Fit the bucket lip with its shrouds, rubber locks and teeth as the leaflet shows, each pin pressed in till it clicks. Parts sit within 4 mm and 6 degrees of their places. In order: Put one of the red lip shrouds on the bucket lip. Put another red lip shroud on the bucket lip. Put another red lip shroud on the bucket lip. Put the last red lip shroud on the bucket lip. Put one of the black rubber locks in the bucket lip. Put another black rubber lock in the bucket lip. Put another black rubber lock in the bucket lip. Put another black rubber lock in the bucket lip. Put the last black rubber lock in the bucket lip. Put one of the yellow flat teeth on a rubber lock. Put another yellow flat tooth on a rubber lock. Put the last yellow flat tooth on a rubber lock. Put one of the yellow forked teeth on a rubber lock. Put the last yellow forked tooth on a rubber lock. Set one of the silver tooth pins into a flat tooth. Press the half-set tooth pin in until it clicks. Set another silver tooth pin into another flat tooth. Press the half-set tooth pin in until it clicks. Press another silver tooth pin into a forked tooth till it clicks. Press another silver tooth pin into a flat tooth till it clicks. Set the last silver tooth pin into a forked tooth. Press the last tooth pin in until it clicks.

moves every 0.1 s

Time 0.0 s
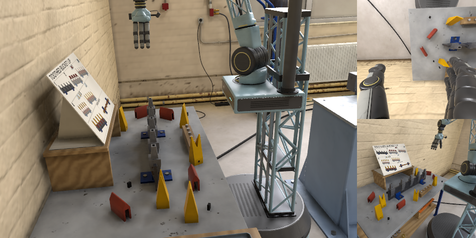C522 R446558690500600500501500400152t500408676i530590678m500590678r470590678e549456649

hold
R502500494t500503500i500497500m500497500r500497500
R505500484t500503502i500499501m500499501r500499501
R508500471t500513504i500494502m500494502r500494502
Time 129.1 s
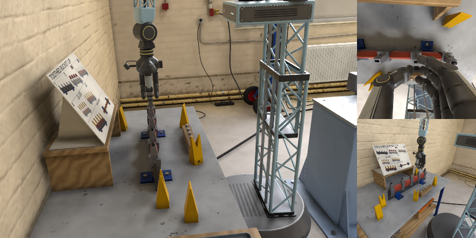C522 R458603592500600503492497600011t500483676i530509677m500516678r470507678e475420593

R500507500
R500514500501500501500
R500517500502500501500
R500515499
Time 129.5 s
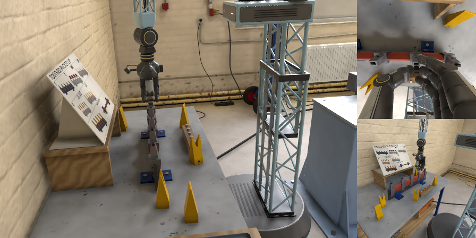C522 R458608592499600504492496600011t500483676i530509677m500516678r470507678e474424590

R499510500501500501500
R500507501
R500503500
hold
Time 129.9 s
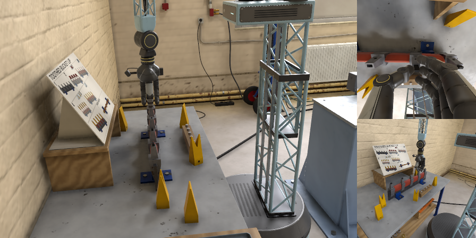C522 R458611592498600505492495600011t500483676i530509677m500516678r470507678e473427587

R500500500
hold
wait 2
R500501500
R500502501
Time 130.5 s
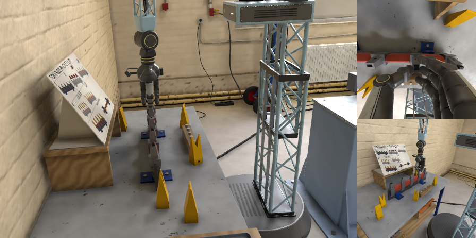C522 R458611592498600505492495600011t500483676i530509677m500516678r470507678e473427587

hold
R500502500
hold
R500502500
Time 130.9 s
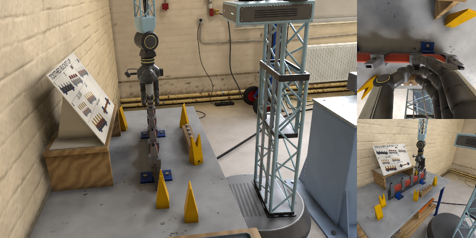C522 R458612592498600505492495600011t500483676i530509677m500516678r470507678e473428587

hold
R500502500
R500503500
R500505500
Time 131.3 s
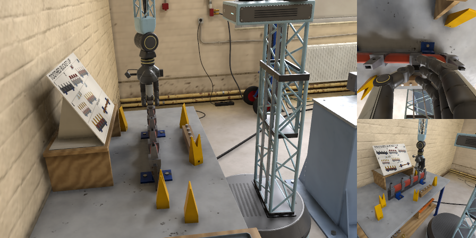C522 R458613592498600505492495600011t500483676i530509677m500516678r470507678e472429587

R500505500
R500504500
hold
R500500500
hold
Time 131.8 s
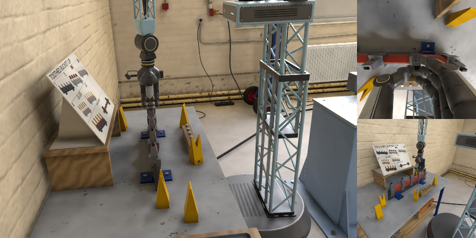C522 R458614592498600505492495600011t500483676i530509677m500516678r470507678e472430586

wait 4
Rm500497499
Rt500501500m500499500
Rt500499500m500501500r500501500
Ri500501500
R500500501t500498500i500502500m500501500r500502500
Rt500498500i500503500m500501500r500502500
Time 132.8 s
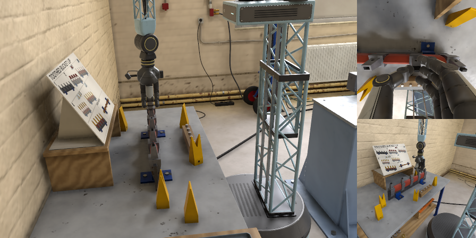C522 R458614592498600505492495600014t500481676i530510677m500518679r470508678e472430586

Rt500495500i500505500m500505500r500505500
R500500500t500492500i500510501m500506500r500510501
Rm500503500r500511501
Rt500497500
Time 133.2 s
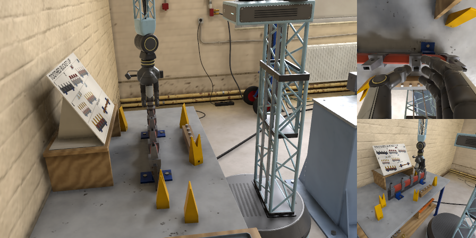C522 R457614592498600505492495600025t500474676i530519678m500523679r470518678e472430587

Rt500501500i500503500
hold
R500497500t500502500m500499499
R499489501r500501499
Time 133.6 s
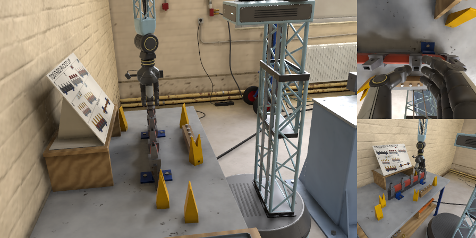C522 R457613592498600505492495600023t500476676i530521678m500522678r470521679e472430587

R495481505
R489475513
R480476522
R469484533
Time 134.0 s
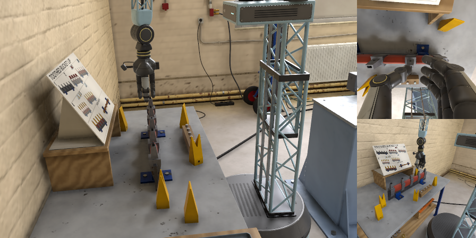C522 R452604598498600505492495600022t500476676i530521678m500521678r470521678e474422593

R462494541
R459501546499498499500
R458504546498496499500
R459510545496494499500
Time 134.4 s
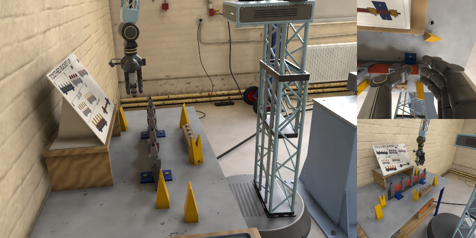C522 R435604615499600503489497599022t500476676i530521678m500521678r470522678e469423614

R460516545496493499500
R462523544496492498500
R463525543495492499500
R464527542495492499500
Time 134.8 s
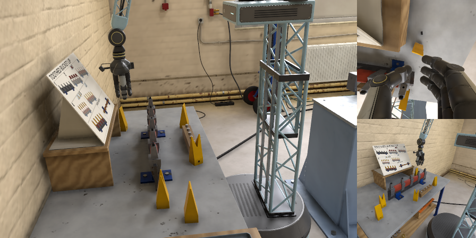C522 R420613632502600498478503597022t500476676i530521678m500521678r470522678e463436640

R464528540495492500500
R463533531495492500500
R465539517495492500500
R469544496495492499500
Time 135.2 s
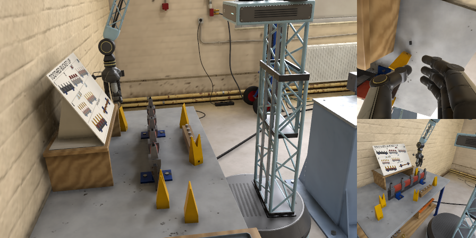C522 R406627643505600491467510594022t500476676i530521678m500521678r470522678e460455659

R475545479496492500500
R481541471497494501500
R485533474498497501500
R489525481499499501500
